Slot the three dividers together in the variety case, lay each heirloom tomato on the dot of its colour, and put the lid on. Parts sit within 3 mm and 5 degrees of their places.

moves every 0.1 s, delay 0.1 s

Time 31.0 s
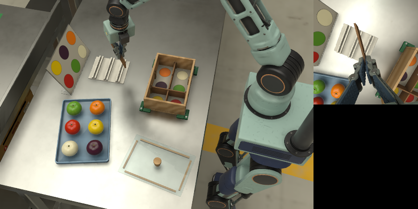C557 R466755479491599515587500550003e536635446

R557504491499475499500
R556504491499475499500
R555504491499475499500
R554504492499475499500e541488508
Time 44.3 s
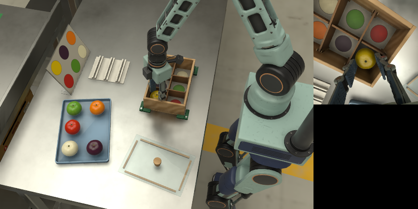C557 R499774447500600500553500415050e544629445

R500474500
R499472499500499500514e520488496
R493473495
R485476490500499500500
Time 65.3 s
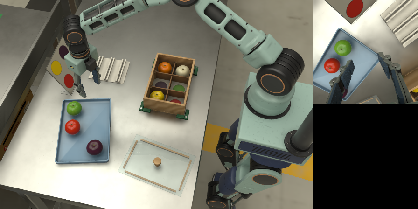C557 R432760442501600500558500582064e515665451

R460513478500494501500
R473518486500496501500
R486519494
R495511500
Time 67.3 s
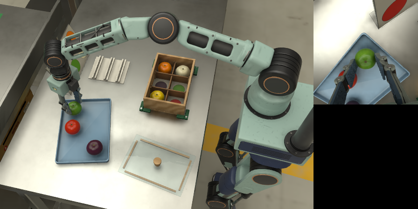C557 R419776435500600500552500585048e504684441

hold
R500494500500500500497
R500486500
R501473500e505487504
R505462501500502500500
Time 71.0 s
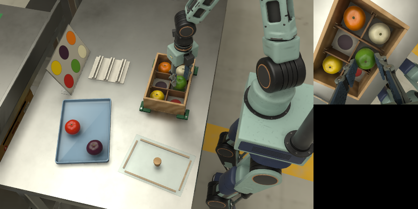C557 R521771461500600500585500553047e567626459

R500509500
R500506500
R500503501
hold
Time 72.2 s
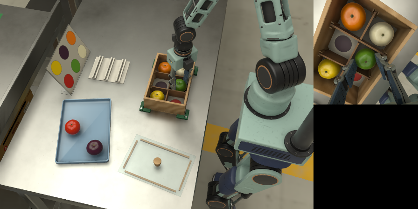C557 R521776461500600500585500553050e563629461

R500492500
R500485500
R500479500
R500475500
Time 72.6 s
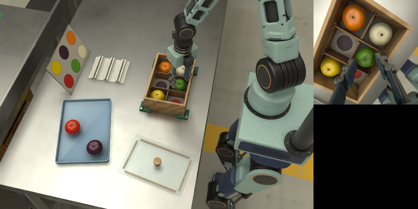C557 R521770461500600500585500553050e568626459

R498472499500500500514
R492473494499499500500
R484476487
R472486476500498499500
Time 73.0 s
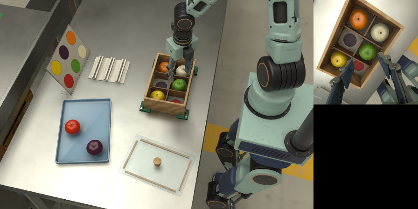C557 R518758459500600500584500554064e574621452

R462495467500497500500
R458501463500496500500
R457502463499496500500
R457502462499497500500
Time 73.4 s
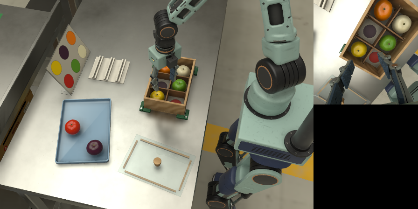C557 R503757446501600500582499558064e565623452

R458502464500497500500
R458502463500497501500e464517498
R458502463500497501500
R457502463499496501500
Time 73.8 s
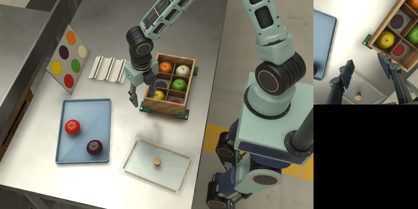C557 R484758429501600500579499561064e548629451

R457502463499496501500
R457502463500497501500
R457502464500497501500
R457502463500496501500
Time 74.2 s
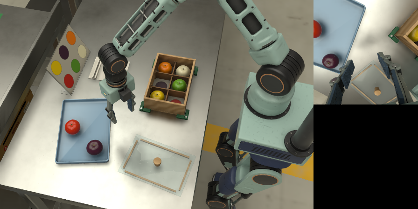C557 R466759414501600500576499565064e532638447

R458503463500496501500
R460507465500497501500
R464512469500497501500
R476518480
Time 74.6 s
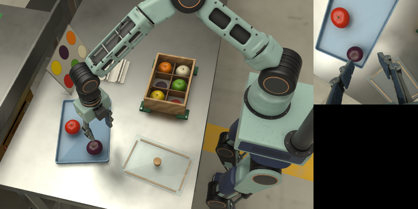C557 R446762396501600500572499570064e514654434

R488519490
R496512498
R499504500
hold
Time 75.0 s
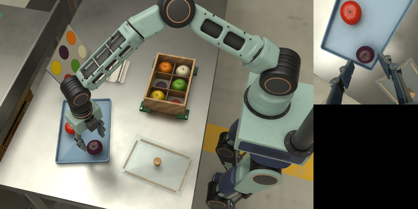C557 R443767394501600500572499570064e511658432

hold
hold
hold
R500508500500501500500
R500517500500503500500
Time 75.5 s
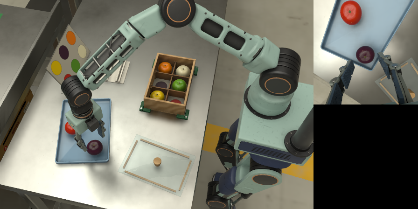C557 R443767394500600500572500570064e511658432

R499521500
R499517499
R500509499
R501503500500501500500
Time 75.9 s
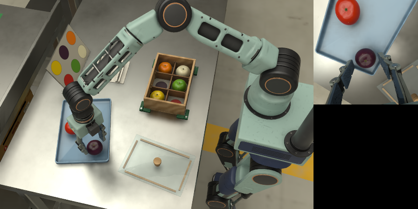C557 R442775394500600500573500568064e509662431

hold
R500500500500500500481
hold
hold
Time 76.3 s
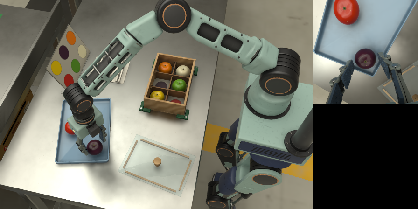C557 R443776394500600500574500568062e509662431

hold
hold
hold
R500494500
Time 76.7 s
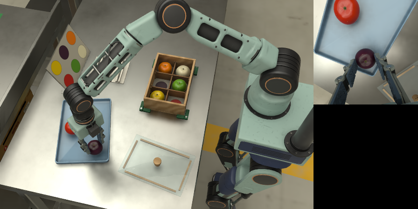C557 R443776394500600500574500568047e509662431

R500486500
R501473501
R503462504500501500500
R510457512500502500500e519474513
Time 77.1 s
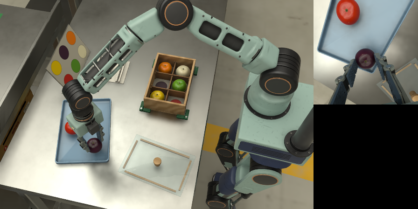C557 R443770394500600500574500568047e510659432

R518461521500503500500
R526472531500503500500
R532485538500503499500
R535495541499503499500
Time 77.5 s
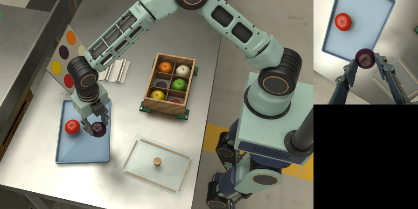C557 R450754402499600500576500565047e521646438

R535499541500503499500
R535500541500503499500
R535500540
R535499541500502499500
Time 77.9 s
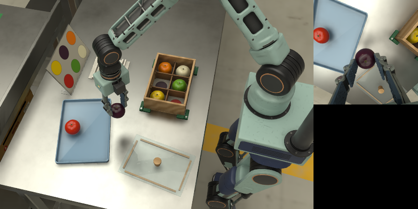C557 R465753420500600500579500561047e535636448

R535499542500503500500
R534500540500503500500
R534500540501503499500
R535500541501503499500
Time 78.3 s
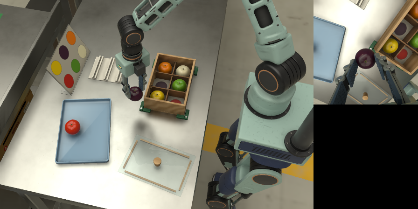C557 R481752438499600499581501558047e550630453

R535500541500502499500
R535501541500502499500
R532504539500503500500
R524513529
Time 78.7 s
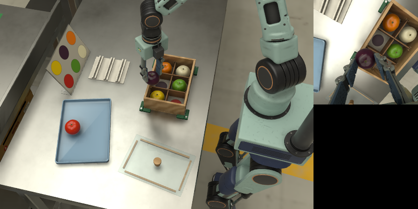C557 R496753456500600499583500555047e563626456

R516523519501501499500e501509515
R507528509
R502526502
R500515499
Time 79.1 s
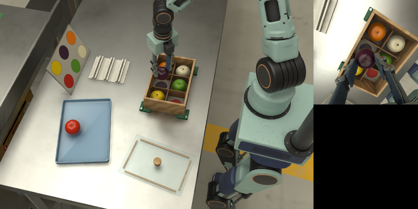C557 R504761465500600500585500553047e565629462

hold
hold
hold
hold
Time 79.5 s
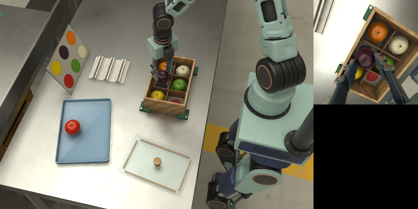C557 R504765465500600500585500553047e563630463

R499503501
R499507501
R498514501
R498518501
R499518500
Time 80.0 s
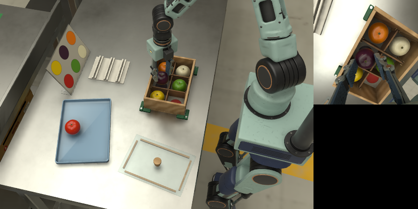C557 R503768465500600500585500553047e561632465

R500513500
R501509499
R500506500
hold
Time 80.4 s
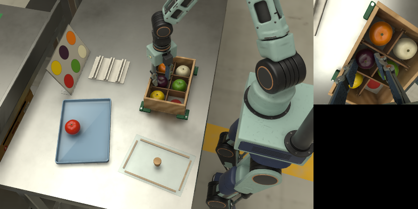C557 R503775465500600500585500553047e556636467

hold
R500501500500500500503
hold
hold
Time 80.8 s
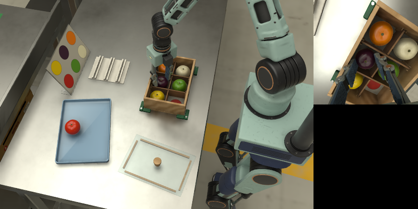C557 R503776465500600500585500553050e556636467

R500500500
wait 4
R500497500
R500492500
R500485500
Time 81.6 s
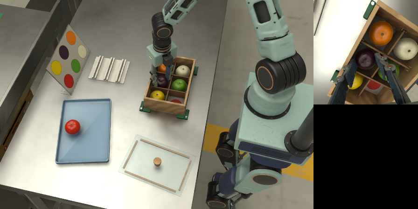C557 R503775465500600500585500553050e557636467

R500480500
R500475500
R499472499500500500514
R493473496500501500500
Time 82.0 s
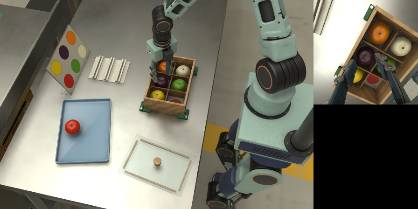C557 R503767465500600500585500553050e561631464

R484477490
R471487482499501500500
R460496476499502500500
R455501473500502499500
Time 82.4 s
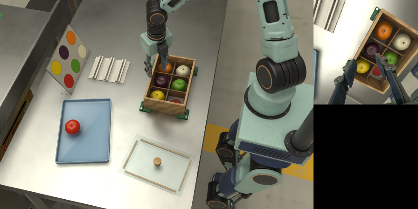C557 R496757461500600500585500552053e562628460

R455502472500502500500
R454502471500502501500
R455502472500502501500
R455502471500502500500
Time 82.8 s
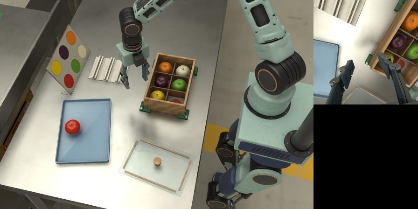C557 R477758449500600500587500549064e546635458

R455503472500502500500
R454503472500502501500
R455502472500502501500
R455502472500502501500
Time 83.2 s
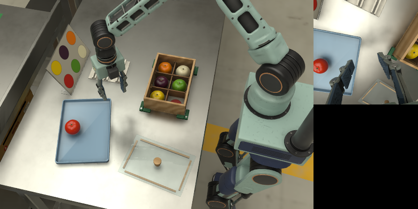C557 R454759435501600500589499546064e526647451

R455503473500502501500
R454503472500502501500
R455503472501502501500
R457508474501502501500
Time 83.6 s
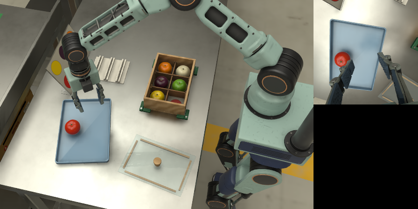C557 R437760425501600499590499544064e515657444

R463514478500502501500
R475518486
R488518494
R495511499
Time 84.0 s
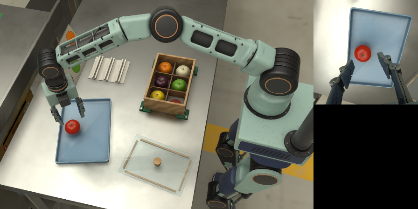C557 R421766415501600500591499542064e504675431

R498504500
hold
hold
R500499500
